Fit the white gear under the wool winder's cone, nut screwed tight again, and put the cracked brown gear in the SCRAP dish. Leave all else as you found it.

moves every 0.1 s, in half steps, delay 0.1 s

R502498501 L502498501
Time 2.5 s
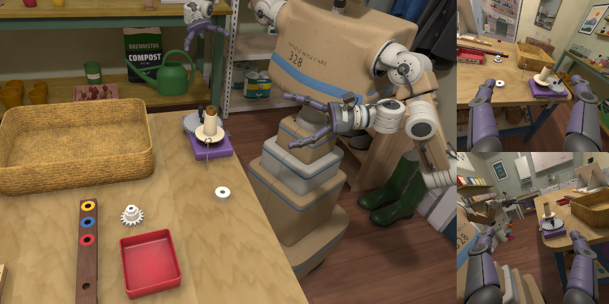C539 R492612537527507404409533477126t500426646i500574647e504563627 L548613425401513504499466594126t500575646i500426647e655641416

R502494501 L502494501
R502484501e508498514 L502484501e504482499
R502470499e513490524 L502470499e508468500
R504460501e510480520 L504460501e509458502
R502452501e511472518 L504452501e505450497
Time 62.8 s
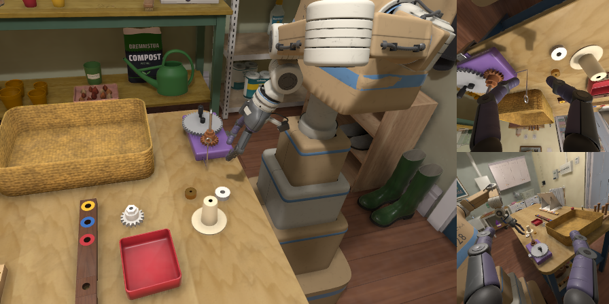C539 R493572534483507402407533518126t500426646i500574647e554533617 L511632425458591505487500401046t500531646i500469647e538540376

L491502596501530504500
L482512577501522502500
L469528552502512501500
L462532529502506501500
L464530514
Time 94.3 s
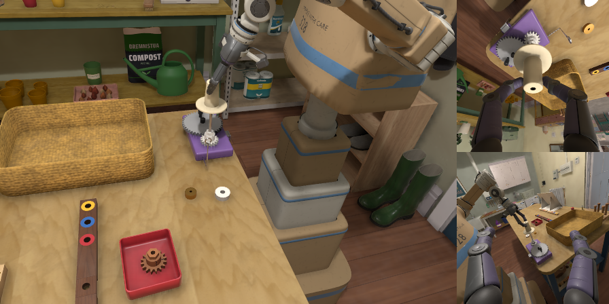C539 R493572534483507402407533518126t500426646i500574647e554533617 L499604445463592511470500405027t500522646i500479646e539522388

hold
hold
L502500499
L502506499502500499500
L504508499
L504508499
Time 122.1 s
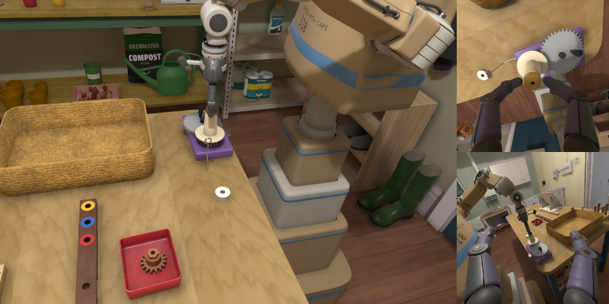C539 R493572534483507402407533518126t500426646i500574647e554533617 L498621446500600499471501596035t500526646i500474646e532527408

L504496499500396500500
L501498498501396502500
L501498498498394501500
L504498499498396501500e497508505
L504498499500396500500
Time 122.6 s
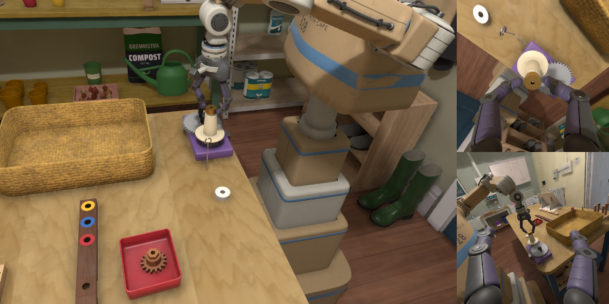C539 R493572534483507402407533518126t500426646i500574647e554533617 L498620446500600499404500527035t500526646i500474646e530532406

L504498499500394500500e499502504
L503498497500394500500e500498506
L504496499499394502500e500500506
L502498499501396502500e500500506
L502498499500396500500e500500506
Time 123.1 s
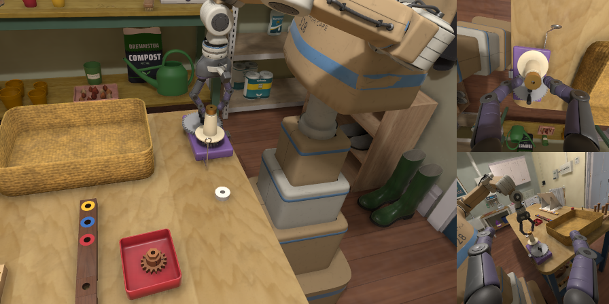C539 R493572534483507402407533518126t500426646i500574647e554533617 L498620446500600500425500434035t500526646i500474646e530532406

L503496497500396500500e499502504
L503498497500394500500e499504502
L504498499500396500500e499500504
L504498499500394500500e499500504
L502498499501394502500e501498504
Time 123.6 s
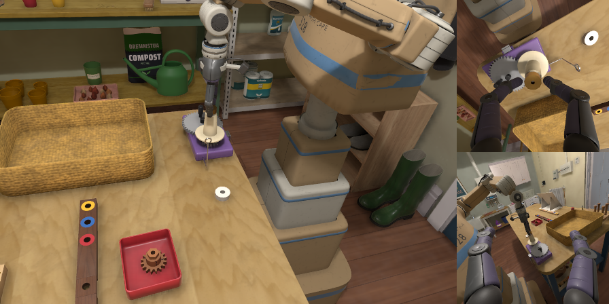C539 R493572534483507402407533518126t500426646i500574647e554533617 L498620446500600499506499400035t500526646i500474646e530532406

L501498498501394502500
L503496497500396500500e499504502
L503498497500398500500e500498506
L504498499500432500500
L504498499500472500500
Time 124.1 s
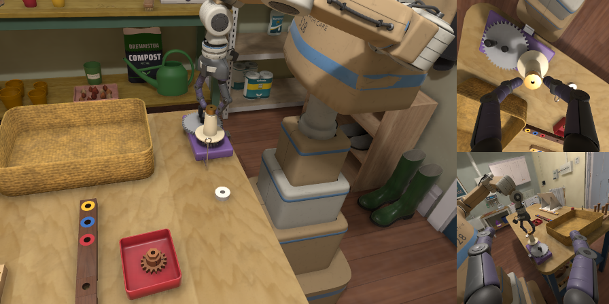C539 R493572534483507402407533518126t500426646i500574647e554533617 L498620446500600500583500443035t500526646i500474646e530532406

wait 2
Lt500497500i500503500
Lt500496500i500505500
Lt500496500
Lt500496500i500505500
Lt500496500i500505500
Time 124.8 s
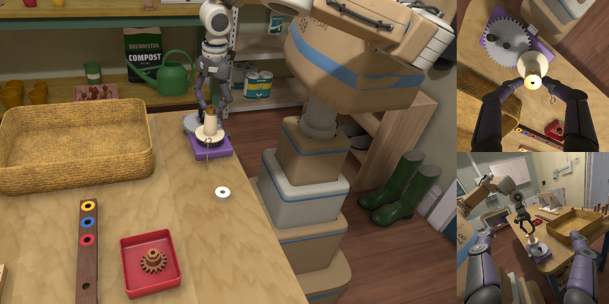C539 R493572534483507402407533518126t500426646i500574647e554533617 L498620445500600499583499444026t500521646i500479647e530532406

Lt500499499i500503499
Lt500494498i500510497
Lt500489496i500517494
L504498499500504500500t500487496i500519493
L504496499500538500500t500487495i500519492
L504496499500582500500e505482511
L504498499502604499500
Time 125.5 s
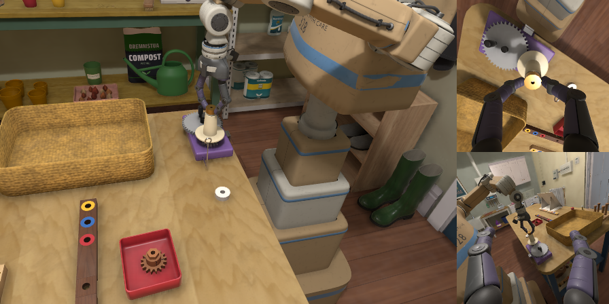C539 R493572534483507402407533518126t500426646i500574647e554533617 L498621446500600499553499415023t500520646i500480646e530530406

L504496499502608499500i500519493
L504496499500608500500e509476518
L504496499500610500500
L503496497500608500500
L503498497502610499500
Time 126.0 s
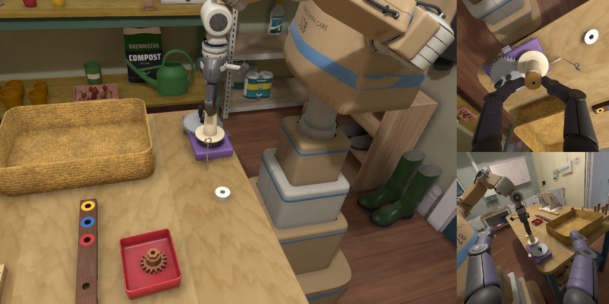C539 R493572534483507402407533518126t500426646i500574647e554533617 L498621446500600499464499407023t500520645i500480646e533525409

L503498497502610499500
L503496497500612500500
L504496499500610500500e504492514
L504498499500610500500e500500506
L503498497500608500500e499504502
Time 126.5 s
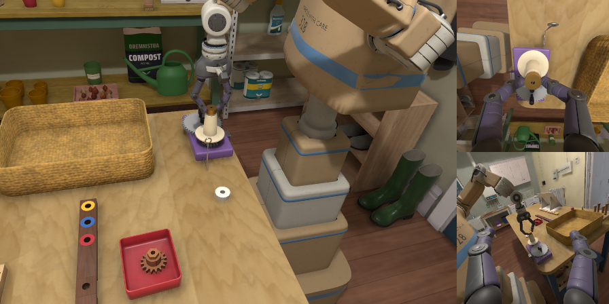C539 R493572534483507402407533518126t500426646i500574647e554533617 L498621446500600499401500485023t500520645i500480646e534522412

L503498497500610500500e498506501
L501498498502610499500
L501498498502608499500e499500504
L503498497500610500500e496506501
L503498497500608500500e499504502
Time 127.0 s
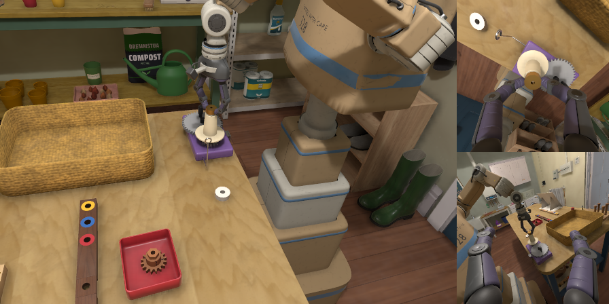C539 R494572534483507402407533518126t500426646i500574647e554533617 L498621446500600500438501578023t500520645i500480646e534522411

L501498498500608500500e501500504
L504498499500608500500e499502504
L504498499500610500500e499502502
L501498498502610499500e499502502
L501498498502608499500e499502502
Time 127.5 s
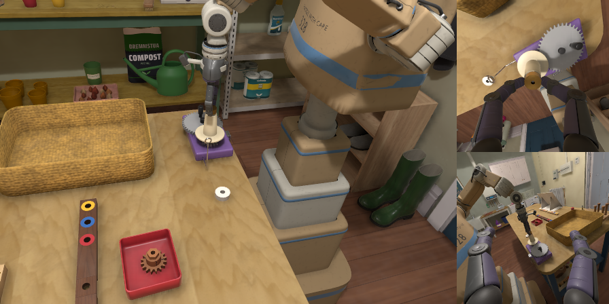C539 R493572534483507402407533518126t500426646i500574647e554533617 L498621446500600500536500593023t500520645i500480646e534522412

L504498499500608500500
L504498499500572500500
L502498499500528500500
hold
hold
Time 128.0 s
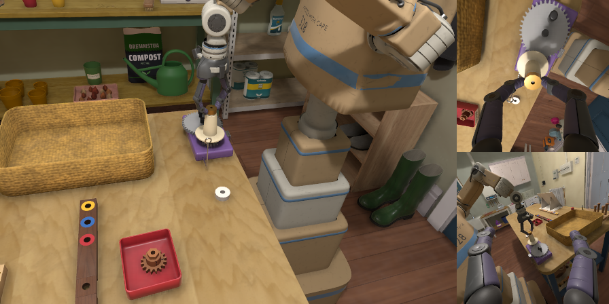C539 R493572534483507402407533518126t500426646i500574647e554533617 L498621446500600499578500562024t500521646i500480646e535520413

Lt500492498i500512496
Lt500499500i500502500
Lt500502500i500498500
Lt500504500i500496500
L503498497i500496500
hold
Lt500501500i500498500
Lt500501500i500498500
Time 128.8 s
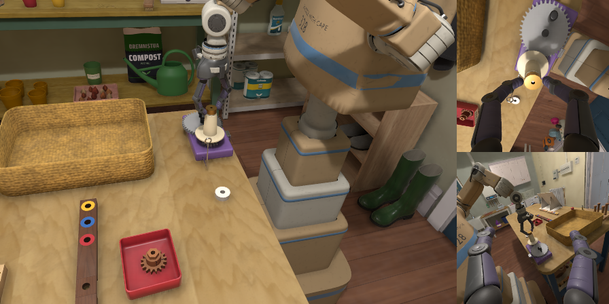C539 R493572534483507402407533518126t500426646i500574647e554533617 L498621445500600499578500562033t500525646i500475647e535520413

L502496499500484500500t500501500
L502496499500444500500t500501500
L504498499500410500500
L504500499501396502500
L503498497501392502500
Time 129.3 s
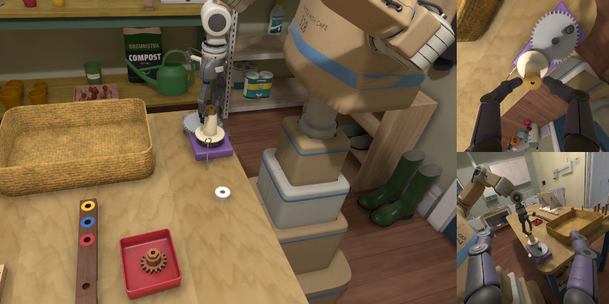C539 R493572534483507402407533518126t500426646i500574647e554533617 L498621446500600500531500595035t500526646i500474647e533523410

L503496497500394500500
L504498499500394500500
L502498499498394501500
L502498499498394501500
L504498499500394500500
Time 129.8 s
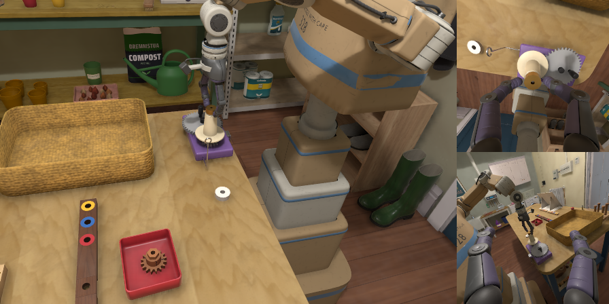C539 R493572534483507402407533518126t500426646i500574647e554533617 L498621446500600500436500577035t500526646i500474647e531529407

L503498497500394500500
L503498497498394501500e497510503
L504498499498394501500e500502506
L504496499501394502500e500498506
L502496499501394502500e501498502
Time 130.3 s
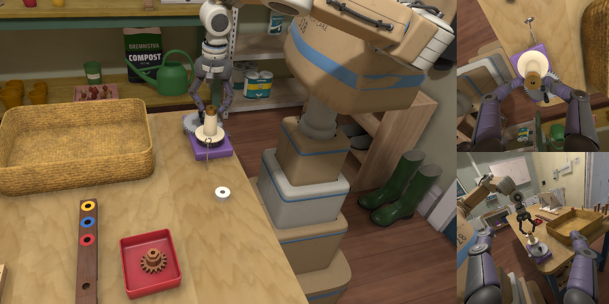C539 R493572534483507402407533518126t500426646i500574647e554533617 L498621446500600499401500487035t500526646i500474647e530532406

L501498498500394500500e499502504
L503500497500394500500e500500506
L504498499500394500500
L504496499500394500500e499502504
L504498499500394500500e500498506
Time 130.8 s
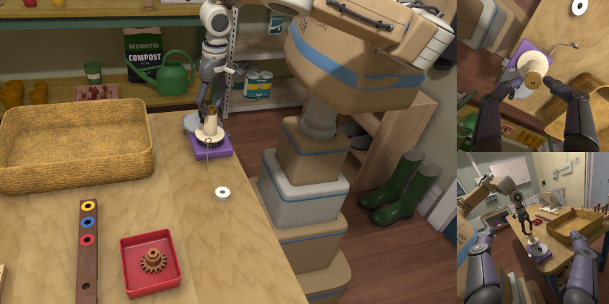C539 R493572534483507402407533518126t500426646i500574647e554533617 L498621446500600500467500406035t500526646i500474647e530532406

L504498499500396500500e500498506
L501498498500392500500e499500504
L501496498501394502500e499502502
L503498497499394502500e499504502
L503498497500394500500e499504504
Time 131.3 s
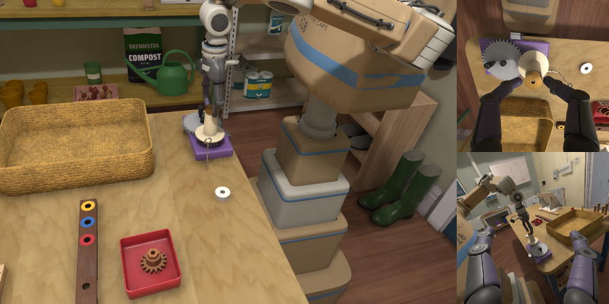C539 R493572534483507402407533518126t500426646i500574647e554533617 L498621445500600499555499416035t500526646i500474647e530532406

L504496499500394500500e500500506
L504496499500412500500
L504498499500452500500
L503498497500486500500
hold
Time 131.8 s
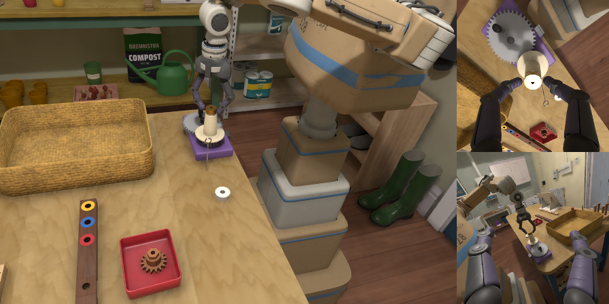C539 R493572534483507402407533518126t500426646i500574647e554533617 L498620445500600499593499463035t500526646i500474647e530533406

hold
Lt500496500i500505500
L502498499
Lt500496500i500505500
Lt500496500i500505500
Lt500501500i500505500
Lt500499500i500503499
Lt500494498i500510496
